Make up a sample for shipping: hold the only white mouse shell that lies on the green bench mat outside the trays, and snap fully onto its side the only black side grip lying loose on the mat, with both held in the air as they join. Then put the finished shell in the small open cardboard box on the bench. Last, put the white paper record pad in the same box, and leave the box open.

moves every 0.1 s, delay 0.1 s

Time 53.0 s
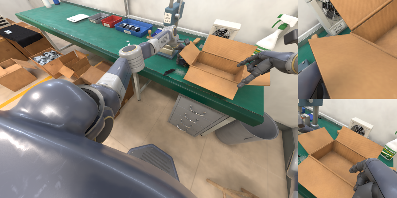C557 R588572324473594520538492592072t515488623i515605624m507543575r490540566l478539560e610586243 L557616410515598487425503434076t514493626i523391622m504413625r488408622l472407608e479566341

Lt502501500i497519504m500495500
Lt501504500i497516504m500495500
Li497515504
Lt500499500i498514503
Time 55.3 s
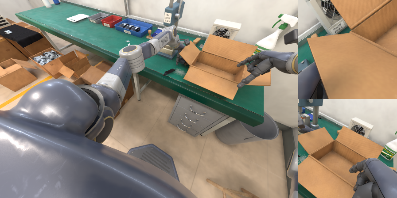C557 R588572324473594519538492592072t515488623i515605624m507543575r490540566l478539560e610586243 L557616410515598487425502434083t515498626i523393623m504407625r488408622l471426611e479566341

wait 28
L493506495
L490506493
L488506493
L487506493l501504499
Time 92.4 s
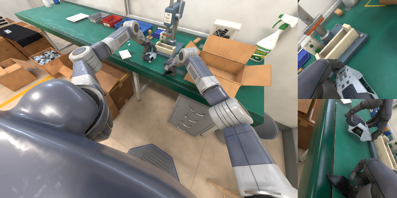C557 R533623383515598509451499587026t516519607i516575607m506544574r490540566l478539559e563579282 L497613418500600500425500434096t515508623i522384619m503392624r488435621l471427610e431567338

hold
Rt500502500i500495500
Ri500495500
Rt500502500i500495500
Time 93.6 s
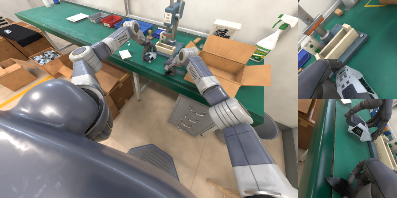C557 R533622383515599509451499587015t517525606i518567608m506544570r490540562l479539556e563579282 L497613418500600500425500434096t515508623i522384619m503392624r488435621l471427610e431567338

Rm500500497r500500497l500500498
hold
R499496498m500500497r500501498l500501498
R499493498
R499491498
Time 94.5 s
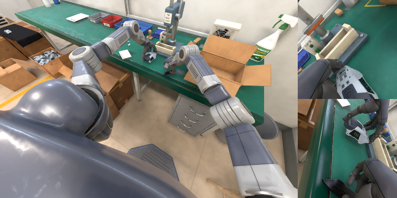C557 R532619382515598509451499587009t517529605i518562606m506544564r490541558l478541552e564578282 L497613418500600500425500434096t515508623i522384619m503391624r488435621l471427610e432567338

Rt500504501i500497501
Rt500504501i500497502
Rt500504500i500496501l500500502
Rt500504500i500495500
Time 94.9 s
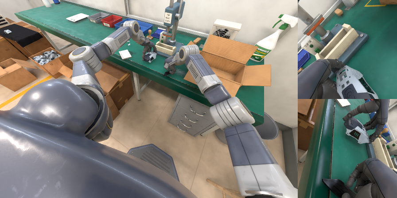C557 R532619382515599509451499587003t517533607i518558608m506543574r490540566l479539559e564578282 L497613418500600500425500434096t515508623i522384619m503391624r488435621l471427610e431567338

Ri501494500
Rt500503500i501495499
Rt500503500
Rt500495500i499510500
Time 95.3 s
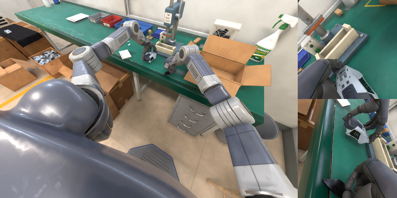C557 R532619382515598509451499587000t517537607i519552608m506543574r490540566l479539559e564578282 L497613418500600500425500434096t515508623i522384619m503391624r488435621l471427610e431567338

Rt499487500i497519500
Rt499482500i497522500
hold
Rt499492500
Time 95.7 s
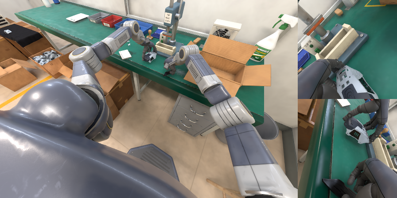C557 R532619382515598509451499587019t517523607i517571608m506543574r490540566l479539559e564578282 L497613418500600500425500434096t515508623i522384619m503391624r488435621l471427610e431567338

hold
hold
hold
R501502499500499500500
R501506499499499499500
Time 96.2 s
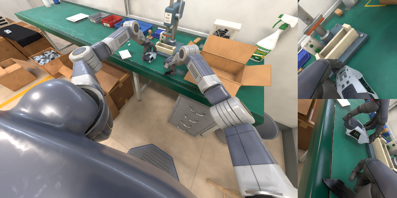C557 R532619382515598509451499587026t516518607i516575608m506543574r490540566l479539559e564578282 L497613418500600500425500434096t515508623i522384619m503391624r488435621l471427610e431567338

R500507499499499499500
R500506499499498500500
hold
hold
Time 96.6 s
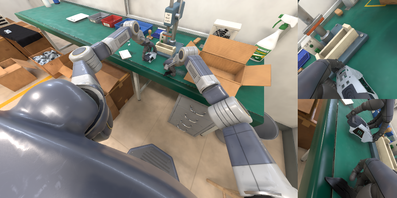C557 R532623382515599508448501586026t516518607i516575608m506543574r490540566l479539559e562578283 L497613418500600500425500434096t515508623i522384619m503391624r488435621l471427610e432567338

hold
hold
Rt501504500i501496500
Rt501505500i501495500
Ri501495500
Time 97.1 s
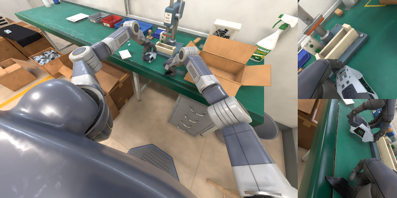C557 R532623382515599508448501586022t517521607i517572608m506543574r490540566l479539559e562578283 L497613418500600500425500434096t515508623i522384619m503391624r488435621l471427610e431567338

Ri500495500
Ri500495500
Ri500495500
Rt500503500i500495500
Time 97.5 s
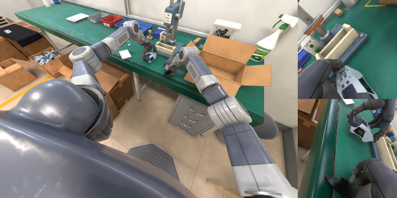C557 R532623382515599508448501586017t517523607i517567608m506543574r490540566l479539559e562578283 L497613418500600500425500434096t515508623i522384619m503391624r488435621l471427610e432567338

Rt500500499i500499499
Rt500503499i500498499m500500498r500500499l500500499
R501500498i500497498m500500497r500500497l501500497
Rt501504499i501496499m500500497
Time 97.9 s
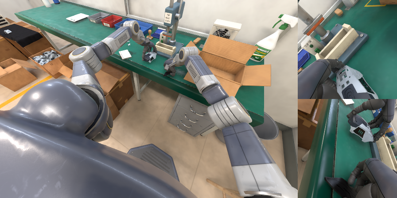C557 R533623382515599508448501586015t517525606i517566608m506543573r490540565l479539558e562578283 L497613418500600500425500434096t515508623i522384619m503391624r488435621l471427610e432567338

Rt500503499i501495498m500500497r500500497
Rm500500497r500500497l501500497
Rm500500497
Rm500500497r500500497
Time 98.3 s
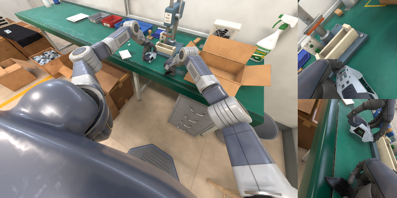C557 R533622382515599508448501586015t517525606i518566608m506543569r490540561l479539555e562578283 L497613418500600500425500434096t515508623i522384619m503391624r488435621l471427610e432567338

Ri500496499
Rt500501500i500499500m500500501r500500501
Rt500499500i500501500l500500501
Rt500497500i500502500
Rt500496500i500503500
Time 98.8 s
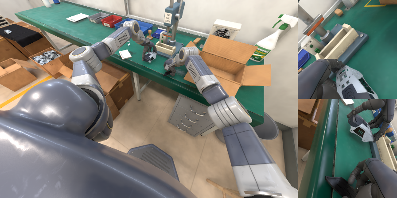C557 R533622382515599508448501586016t517525607i517567608m506543569r490540561l479539555e562578283 L497613418500600500425500434096t515508623i522384619m503391624r488435621l471427610e432567338

Ri500503500
hold
Ri500502500m500500502r500500502l500500502
Rt499501500m500500504
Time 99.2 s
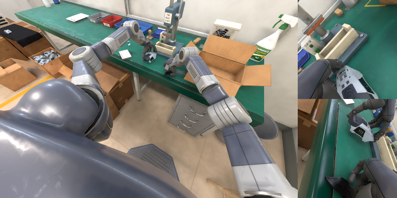C557 R533623382515599508448501586021t517522607i517571608m506543569r490540562l479539556e562578283 L497613418500600500425500434096t515508623i522384619m503391624r488435621l471427610e432567338

R500500498500500499500r500501503
R500501498m500500503r500500502l500500502
Rr500500502
Ri499500500
R500500498499500500500l500500501
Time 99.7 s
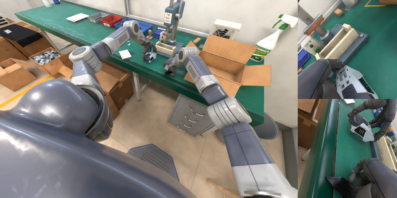C557 R533623382516598508449502586020t516522607i517571608m506543574r490540565l478539558e562578283 L497613418500600500425500434096t515508623i522384619m503391624r488435621l471427610e432567338

hold
R501500498
Rt501504500i500496500r500500501
Rt501505500i501495500
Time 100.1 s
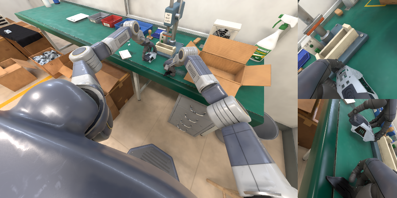C557 R533623382516599507448502586020t516523607i517571608m506543574r490540565l478539559e561578283 L497613418500600500425500434096t515508623i522384619m503391624r488435621l471427610e432567338

hold
Rt500499500i500499500
Rt500501499i500498499m500500499r500500498l501501499
Rt500502498i500497498m500500497r500500497l501501497
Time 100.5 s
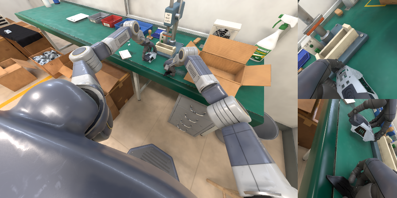C557 R533623382516599507448502586017t517525607i517569608m506543574r490540566l478539559e561578283 L497613418500600500425500434096t515508623i522384619m503391624r488435621l471427610e432567338

Rt500504499i500496499
Rt500504499m500500497r500500497
Rm500500497r500500497l500500498
Rm500500497l500500498
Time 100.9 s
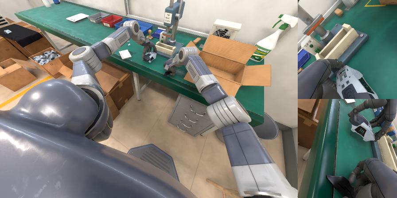C557 R533623382516599507449502586016t517525606i517568607m506543570r490540563l479540556e561578283 L497613418500600500425500434096t515508623i522384619m503391624r488435621l471427610e432567338

Ri501496499m500500497r500500497l500500498
Rt500502499i500497499
Rt500501500i500499500m500500501r500501500l500500501
Rt500499500i500501500r500500502
Rt500497500i500502500
Rt500496500i500503500
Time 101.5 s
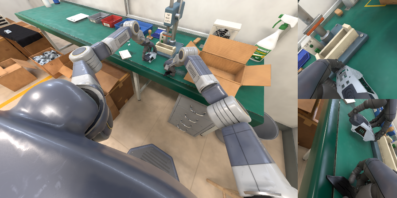C557 R533623382516599507449502586016t517525606i517569607m506543569r491540561l479540555e561578283 L497613418500600500425500434096t515508623i522384619m503391624r488435621l471427610e432567338

hold
Rt500499500
hold
Ri499502501
hold
R500498499500501499500
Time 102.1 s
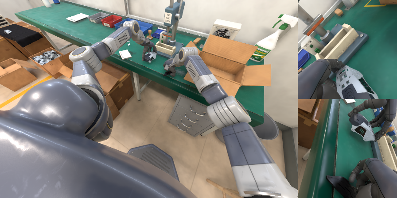C557 R533623382516599507448502586020t517522606i517571607m506543569r491540562l479540555e561578283 L497613418500600500425500434096t515508623i522384619m503391624r488435621l471427610e432567338

hold
R500499498500500500500
hold
hold
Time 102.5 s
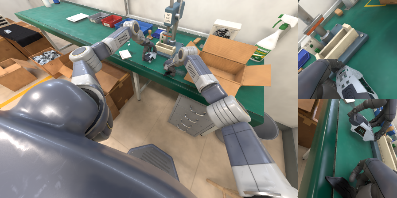C557 R533623382516598506449503586021t517522606i517572607m506543569r491540562l479540555e561577283 L497613418500600500425500434096t515508623i522384619m503391624r488435621l471427610e432567338

Ri500499500
Ri500499499
hold
Rm500500501
Rm500500503r500500502l500500502
Ri500501501m500500504
Rm500500504
Rr500500502l500500502
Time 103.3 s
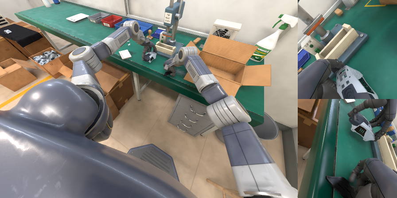C557 R533623382516598506449503586021t517522606i517572607m506543573r491540564l478540557e561577283 L497613418500600500425500434096t515508623i522384619m503391624r488435621l471427610e432567338

Rt500505500i500495500r499500503l501499502
R500499498
hold
Rt500498500i500499500
Rt500501499i500498499m500500499r500501499l500500499
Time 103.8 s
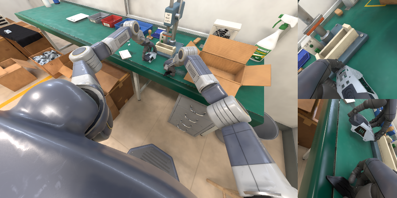C557 R533623382516598506449503586016t517525607i517569608m506543574r490540566l479539559e561577283 L497613418500600500425500434096t515508623i522384619m503391624r488435621l471427610e431567338

Rt500502499i500497499m500500497r500500497l500500497
Rt501504499i501496499l501500497
Rm500500497r500500497
Rt501504499i501496499m500500497r500500497l501501497
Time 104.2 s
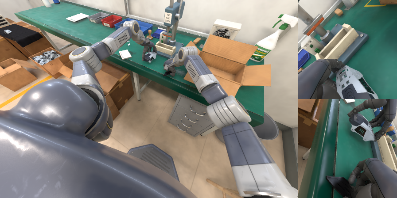C557 R533623382516598506449503586016t517525606i517568607m506543571r490540564l479539557e561577283 L497613418500600500425500434096t515508623i522384619m503391624r488435621l471427610e431567338

R500499498t500504499m500500497
Ri500496499m500500497r500500497
R500497498m500500497r500501497l500501498
R500494498
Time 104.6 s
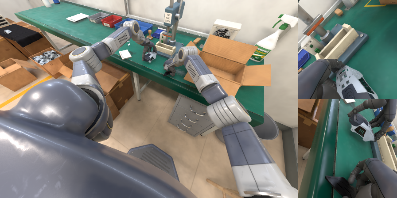C557 R533623382516598506449503586015t517526606i517567608m506543567r490540560l479540554e561577283 L497613418500600500425500434096t515508623i522384619m503391624r488435621l471427610e431567338

R500491497
R499490497i501495498m500501498r500501499l500501499
R499492498
hold
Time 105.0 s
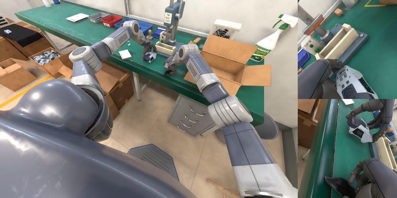C557 R532619382516598507449503586015t517526606i517568608m506544565r490541558l479541552e562576283 L497613418500600500425500434096t515508623i522384619m503391624r488435621l471427610e431567338

Rr500501499
hold
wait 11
R498494496 L502494497504498500500
R495487494 L505488495508494499500
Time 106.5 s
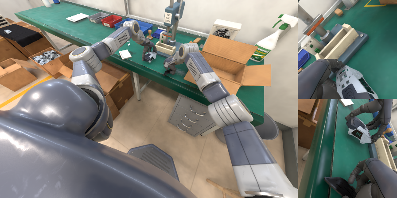C557 R532619382516598506449503586015t517526606i517568608m506544564r490542558l478541552e562576283 L497613418500600501425501433096t515508623i522384619m503391624r488435621l471427610e430566338

R491474491502504503500 L507480493511489495500
R487463489505509507500 L507474491513485492500
R486456491507514512500 L508471490512484489500
R489453494508519515500e514497496 L508472490510483486500
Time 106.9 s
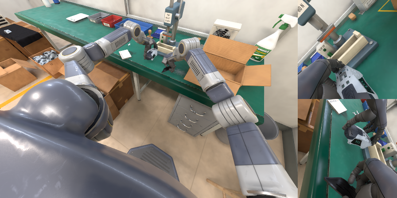C557 R527607379510599510457495590015t517526606i517568608m506544564r490542558l478541552e567576282 L500604415506598519439519423096t515508623i522384619m503391624r488435621l471427610e421563333

R495453499508522518500e511493499 L507472492509483484500
R501456504507523520500 L507473492508484484500
R507460509505524521500 L507474491508485483500
R513464513503524521500 L506476490510485483500e498522496
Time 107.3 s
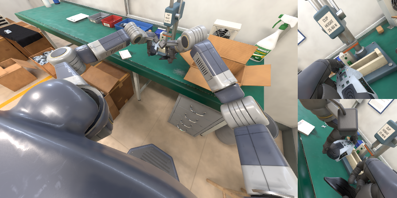C557 R525587380488597522493477597015t517526606i517568608m506544564r490542558l478541552e571574282 L504591413522591535466541415096t515508623i522384619m503391624r488435621l471427610e416567330

R516470516502523522500 L507478489513487485500
R517474517502522523500 L509480488516489486500
R517480518502521524500 L510483487519490489500
R516484519503519525500 L510486486521491492500e516542494
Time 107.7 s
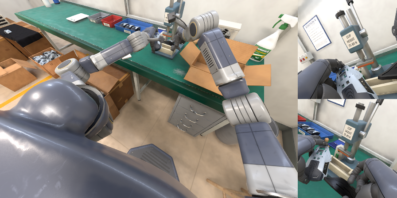C557 R531574388465588533534479592015t517526606i517568608m506544564r490542558l478541552e569570283 L507582409533575558494563422096t515508623i522384619m503391624r488435621l471427610e419582328

R512490518503516527500 L511490486523493494500e517539492
R507494515504514528500 L512493487524495497500
R500499513505511529500 L512495487524495499500
R495502510506509528500 L511497487523496500500
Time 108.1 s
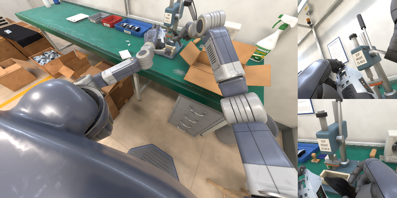C557 R534570397442566547560495580015t517526606i517568608m506544564r490542558l478541552e567574283 L512577404531548582506585448096t515508623i522384619m503391624r488435621l471427610e426599324

R493504506505505522500 L509499490519497501500
R492503502504502515500 L506499493513499501500e506508497
R495501499502501508500 L503499496507499501500
hold
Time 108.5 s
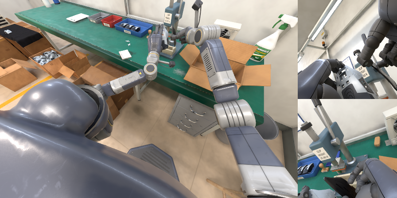C557 R531571400429544555564509576015t517526606i517568608m506544564r490542558l478541552e565580282 L515576401528527592507595470096t515508623i522384619m503391624r488435621l471427610e429604322

R500499498501500500500
hold
R501499499
hold
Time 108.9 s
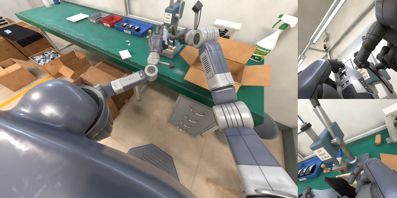C557 R530570400429543556565509576015t517526606i517568608m506544564r490542558l478541552e565580281 L515576401527526593507595471096t515508623i522384619m503392624r488435621l471427610e429604322

R499499498t500502500i501495497
R495501498497501499500
R490502498495503499500
R489501498496503499500
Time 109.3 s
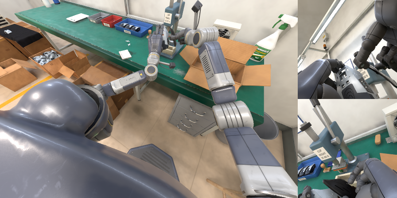C557 R529571400430545555565511575015t517526607i517567607m506544564r490542558l478541552e564579282 L515576401527526593507595471096t515508623i522384619m503391624r488435621l471427610e429604322

R491501499497502499500
R493501499e497494502
R494501499
R497500499
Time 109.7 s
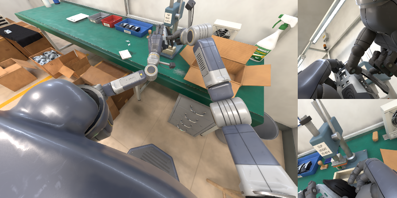C557 R525572400432548555568513573015t517526607i518567607m506544564r490542558l478541552e562577283 L515576401527526593507595471096t515508623i522384619m503392624r488435621l471427610e429604322

hold
hold
hold
R500499499501499502500
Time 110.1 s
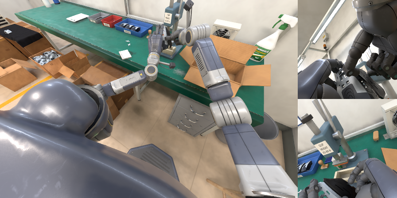C557 R525572400432548555568513573015t517526607i518567607m506544564r490542558l478541552e562577283 L515576401527526593507595471096t515508623i522384619m503392624r488435621l471427610e429604322

R500500499503497505500
R500500499504497506500
R500499499505497505500
R500499499505497505500
